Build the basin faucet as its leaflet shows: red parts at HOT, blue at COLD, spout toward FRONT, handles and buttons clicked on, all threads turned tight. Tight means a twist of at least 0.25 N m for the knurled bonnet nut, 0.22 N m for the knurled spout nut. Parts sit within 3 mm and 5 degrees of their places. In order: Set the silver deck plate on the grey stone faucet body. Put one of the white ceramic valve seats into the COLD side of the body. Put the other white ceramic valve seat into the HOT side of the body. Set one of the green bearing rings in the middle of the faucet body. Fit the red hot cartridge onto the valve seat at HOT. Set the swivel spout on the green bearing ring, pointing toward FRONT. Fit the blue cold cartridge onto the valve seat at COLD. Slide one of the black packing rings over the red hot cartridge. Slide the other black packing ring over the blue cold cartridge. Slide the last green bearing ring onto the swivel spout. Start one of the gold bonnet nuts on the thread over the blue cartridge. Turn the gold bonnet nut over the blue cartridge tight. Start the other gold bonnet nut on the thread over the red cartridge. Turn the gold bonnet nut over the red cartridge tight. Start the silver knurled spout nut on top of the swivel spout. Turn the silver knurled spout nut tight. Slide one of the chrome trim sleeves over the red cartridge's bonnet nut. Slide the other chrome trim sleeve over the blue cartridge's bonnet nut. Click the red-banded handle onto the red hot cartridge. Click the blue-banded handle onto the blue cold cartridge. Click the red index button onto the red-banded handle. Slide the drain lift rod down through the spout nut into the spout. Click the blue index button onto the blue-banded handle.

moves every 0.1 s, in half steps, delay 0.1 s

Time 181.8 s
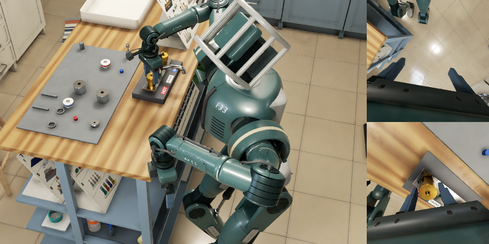C545 R467853660500600500437500577052e534790693 L483811485500600500524500403110e544749441

R500500500500396500500
R500500500500396500500
R500500500500396500500e501504501
R500500500500394500500
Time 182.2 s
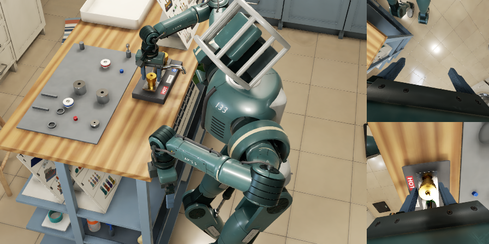C545 R467853660500600500401500511052e533789693 L483811485500600500524500403110e544749441

R499500501500396500500
R500502500500396500500
R500500500501396501500e499500499
R500500500501394501500
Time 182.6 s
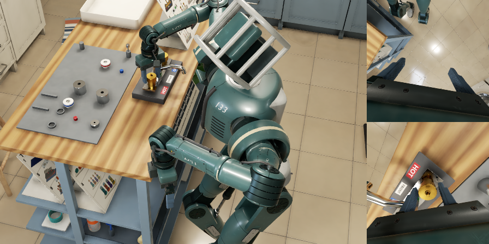C545 R467853660500600500422500438052e533789693 L483811485500600500524500403110e544748441

R500500500500396500500
R500500500500396500500e500500500
R500500500500400500500
R500500500500418500500
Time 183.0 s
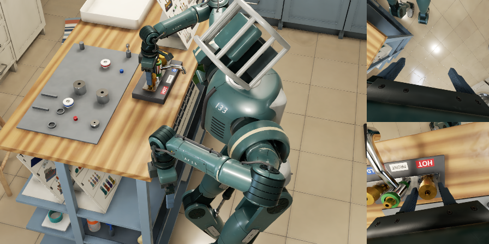C545 R467853660500600500488499401052e534789693 L483811485500600500524500403110e544749441

R500500500500440500482
hold
R500500500500504500500
R500500500500548500500e501510501
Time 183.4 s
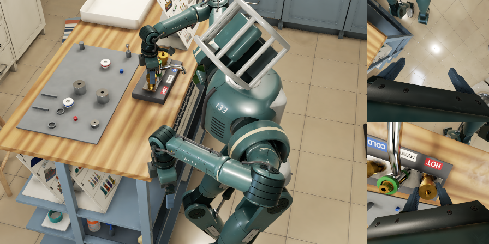C545 R467853660500600499523499403041e533789693 L483811485500600500524500403110e544749441

R500500500500588500500
R501500499500606500500
R501500499500610500500
R501500499499610499490e500504500
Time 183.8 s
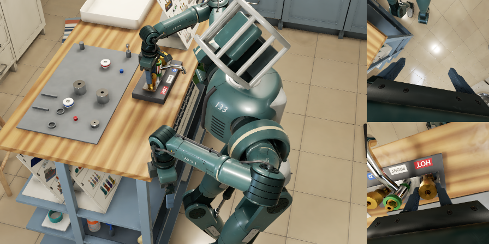C545 R467853660499600500460500408041e534789693 L483811485500600500524500403110e544748441

R501500499499608499500
R501500499499610499500
R500500497499610499500e499504501
R500500497499610499500
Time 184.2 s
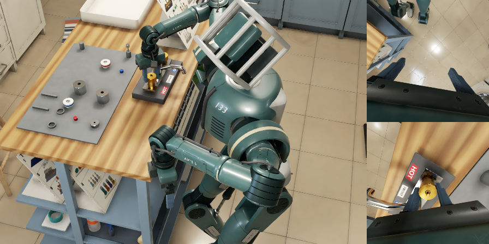C545 R467853660500600500406500466040e534789693 L483811485500600500524500403110e544749441

R500500497499610499500
R500500497499610499500e497502500
R500500497497610500500
R499500499499610501500
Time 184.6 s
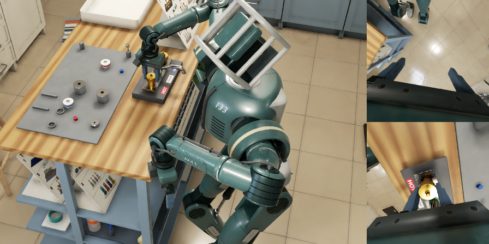C545 R468853660500600500411500546040e533790693 L483811485500600500524500403110e544749441

R499500499500608500500e499506501
R499500499499608499500
R499500499499610501500
R499500499499610501500
